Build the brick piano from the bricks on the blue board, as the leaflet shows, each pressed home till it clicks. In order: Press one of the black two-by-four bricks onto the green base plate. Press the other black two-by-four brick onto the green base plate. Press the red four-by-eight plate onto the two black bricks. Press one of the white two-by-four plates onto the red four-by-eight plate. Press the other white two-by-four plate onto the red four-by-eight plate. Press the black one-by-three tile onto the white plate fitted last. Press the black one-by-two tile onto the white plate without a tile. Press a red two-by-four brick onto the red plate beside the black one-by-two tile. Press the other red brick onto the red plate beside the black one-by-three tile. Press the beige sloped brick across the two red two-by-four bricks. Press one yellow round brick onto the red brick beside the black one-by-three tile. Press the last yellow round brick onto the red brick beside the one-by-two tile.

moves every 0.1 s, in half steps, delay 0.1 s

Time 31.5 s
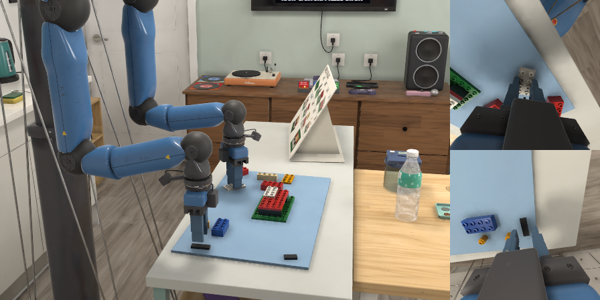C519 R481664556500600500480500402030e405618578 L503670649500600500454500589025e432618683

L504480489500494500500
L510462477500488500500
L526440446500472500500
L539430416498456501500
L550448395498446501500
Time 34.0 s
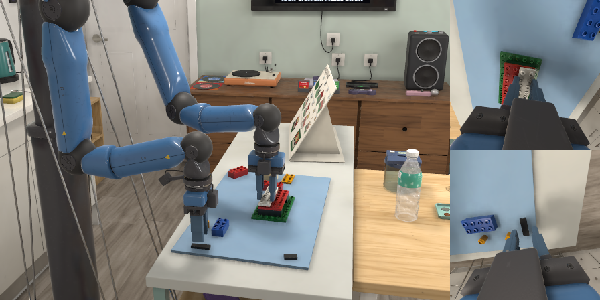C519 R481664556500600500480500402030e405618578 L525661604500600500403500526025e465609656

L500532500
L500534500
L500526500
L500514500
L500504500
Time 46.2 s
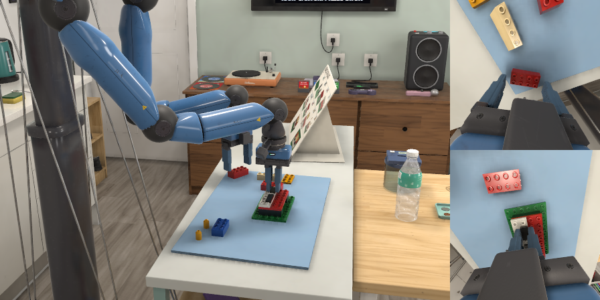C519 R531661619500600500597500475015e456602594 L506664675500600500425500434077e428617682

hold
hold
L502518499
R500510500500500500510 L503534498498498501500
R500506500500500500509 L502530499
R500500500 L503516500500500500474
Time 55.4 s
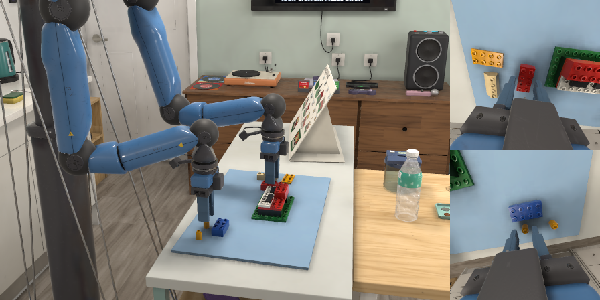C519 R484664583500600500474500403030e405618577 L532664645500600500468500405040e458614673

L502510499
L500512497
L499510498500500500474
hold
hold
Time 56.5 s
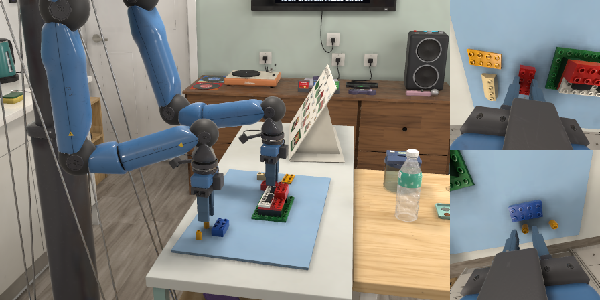C519 R484664583500600500474500403030e405618577 L532666645500600500468500405025e458615673

L501434479500522500500
L500416462500538500500
L501434446500552500500
L502464438500560500500
L502486435500564500500
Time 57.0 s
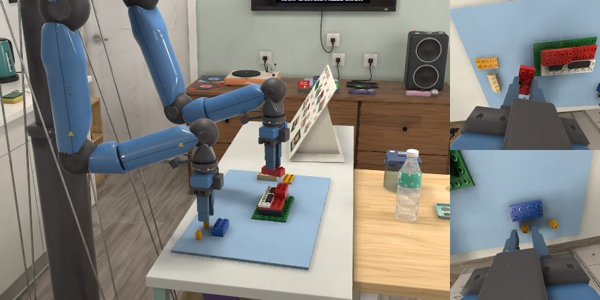C519 R484664583500600500474500403030e405618577 L532649635500600500439500421025e463612667

L502496435500564500500
L501500436500564500500
L501500436498564501500
L502498435498564501500
L502498435500564500500
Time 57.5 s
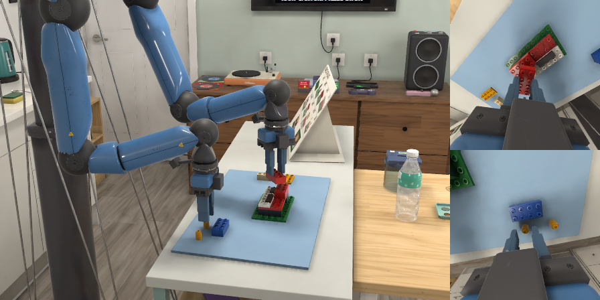C519 R484664583500600500474500403030e405618577 L533648619500600500406500465025e468609661

L501500436499562498500
L500502442499558498500
L500512457500544500500
L502526473500528500500
L500536487
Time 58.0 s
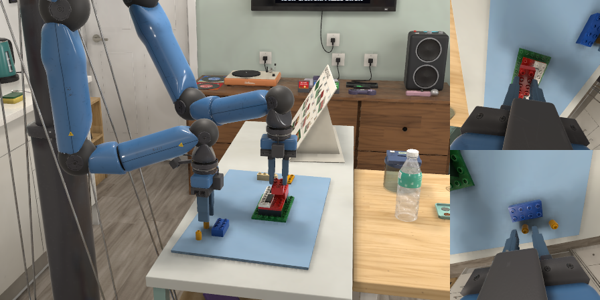C519 R484664583500600500474500403030e405618577 L533650603500600500402500519025e472605652

L500538497499504498500
L500524500
hold
hold
hold
hold
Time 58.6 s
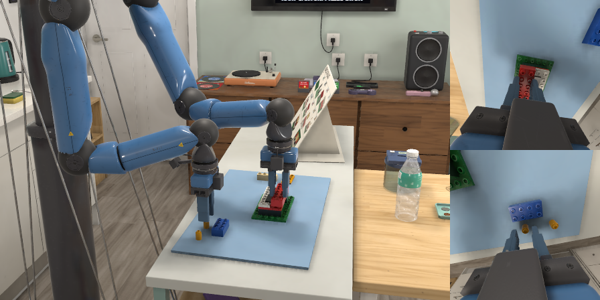C519 R484664583500600500474500403030e405618577 L533657601500600500403500525025e472605652

L497500505
L496500508
L498502507
L498502504
L498502501
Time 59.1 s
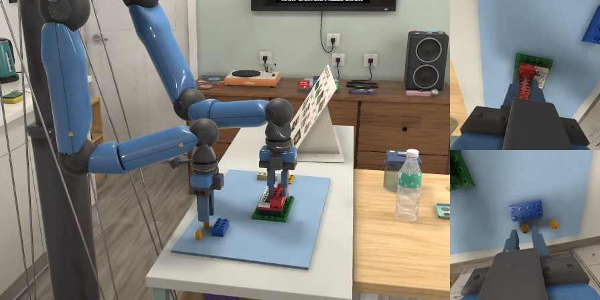C519 R484664583500600500474500403030e405618577 L533657602500600500403500525025e471605652

L500504500
L500506500
L500510500
L500520500
L500530500
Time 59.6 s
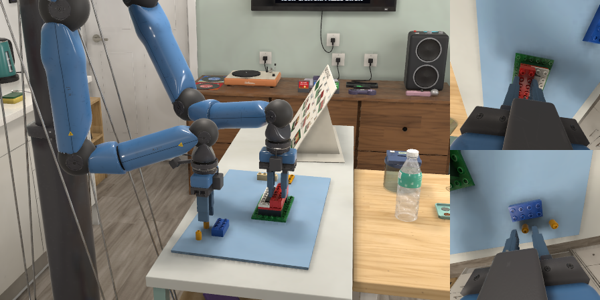C519 R484664583500600500474500403030e405618577 L533658602500600500403500525025e471605652

L500532500
hold
hold
L500512500500500503510
L500502500501500502509
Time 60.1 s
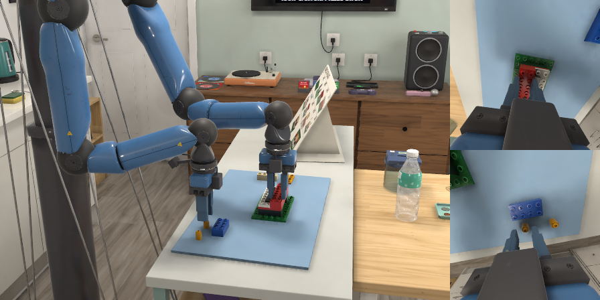C519 R483664583500600500474500403030e405618577 L533659602500600500403500525025e471605652

L500498500
L498496501
L496484508
L498472520
L499474547
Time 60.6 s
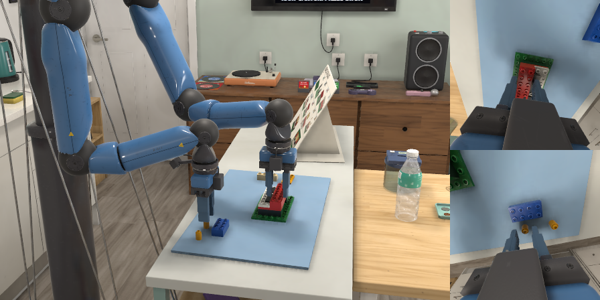C519 R484664583500600500474500403030e405618577 L533657603500600500403500525034e471606653

L498482572500500500540
L497492596500500500540
L495498611500500500540
L494500616500500500537
L496500615
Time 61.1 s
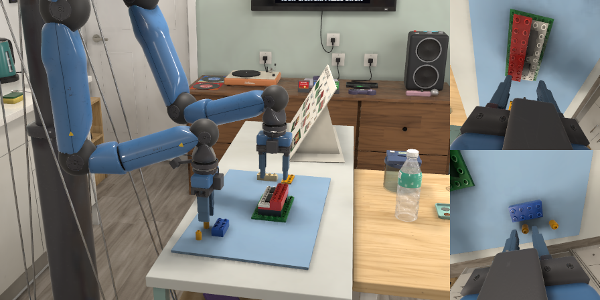C519 R484664583500600500474500403030e405618577 L532653627500600500403500525062e464611664

L495504613501500502500
L495510613
L495530608
L497548596
L498548572
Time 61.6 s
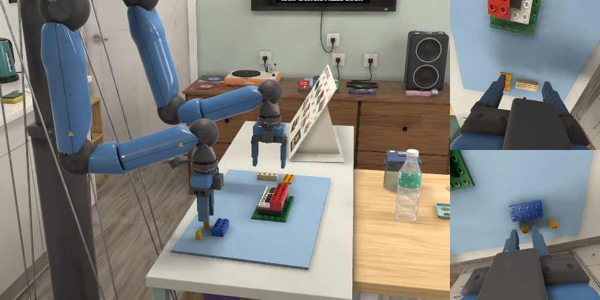C519 R484664583500600500474500403030e405618577 L530658658500600499403500525077e456615676

L497536545
L499520521
hold
hold
hold
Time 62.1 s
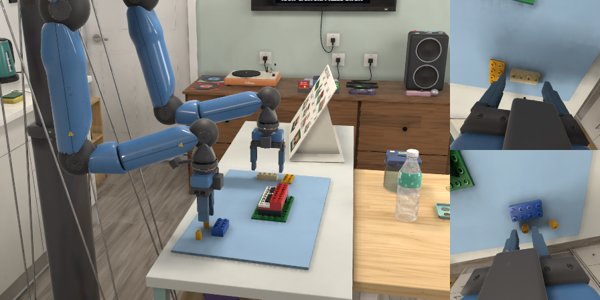C519 R484664583500600500474500403030e405618577 L530664666499600500403499525077e452616679

hold
L500500500
L499506498
L500516497
L500520497
L499516498
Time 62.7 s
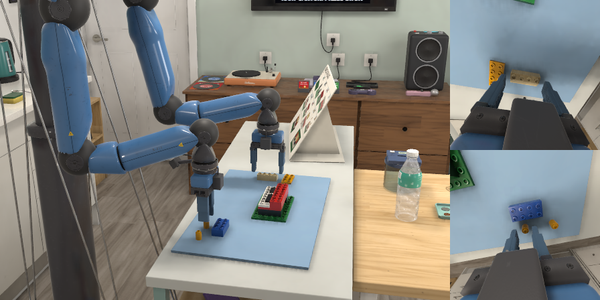C519 R484664583500600500474500403030e405618577 L530666666500600500403500525077e452616679

L500510500500500500474
hold
hold
hold
hold
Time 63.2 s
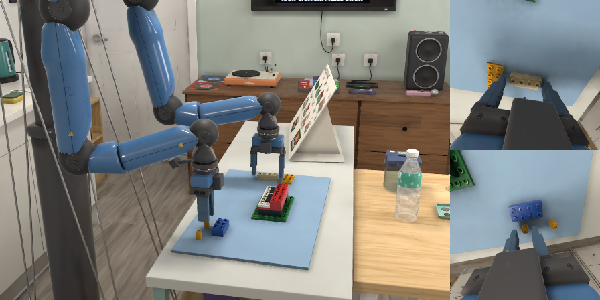C519 R484664583500600500474500403030e405618577 L530668666499600500403499525077e452616679

hold
hold
hold
L499490496500494500500
L500474484500488500500
L503452468500476500500
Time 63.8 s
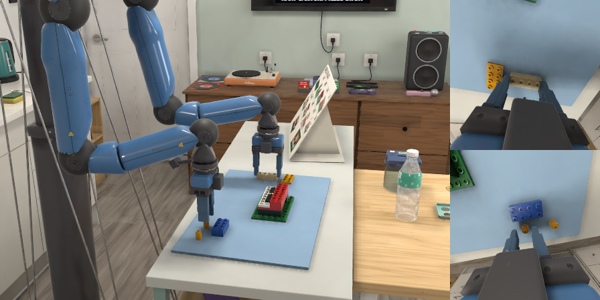C519 R484664583500600500474500403030e405618577 L530668665499600500403499523062e452616679

L505426451500460500500
L503424436500448500500
L506444429500442500500
L506468427498442501500
L506486427498442501500
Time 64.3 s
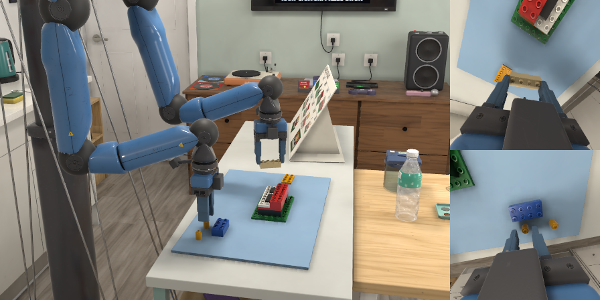C519 R484664583500600500474500403030e405618577 L531652651500600501401500484062e458615674

L506496427498440501500
L506500427498440501500
L505500425499440498500
L505500425499440498500
L504500428500440500500
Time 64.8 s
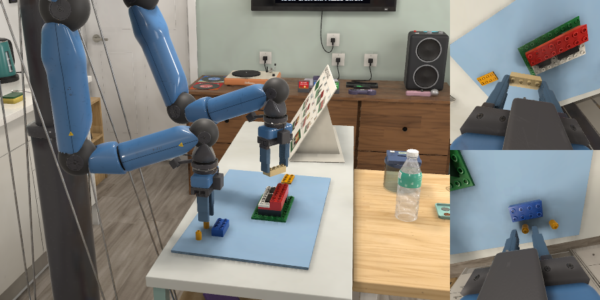C519 R484664583500600500474500403030e405618577 L533650631500600500425500433062e464612666

L504498428498440501500
L507500434497446500500
L505502445499456498500
L502508463500470500500
L501518482500484500500
